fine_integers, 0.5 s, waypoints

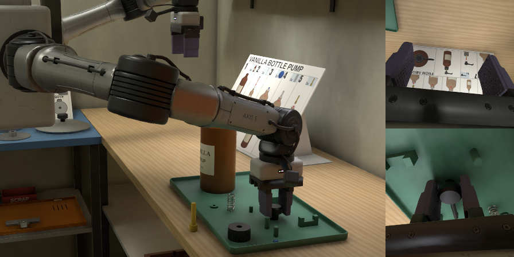R 484 -484 29, 0 -1 -100, -100 2 -1, 31. L 449 -1 306, 0 0 -100, 0 100 0, 94. Base. Camera -35 -1460 443, 32 92 -22, 94 -33 1
48415,-48381,2864,21947,-22420,173,3058,44883,-74,30585,3,-31414,3,9400,0,0,0

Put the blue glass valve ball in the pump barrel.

48412,-48383,3560,21957,-22407,163,4558,44883,-75,30592,4,-31415,4,9400,-8,-1,0
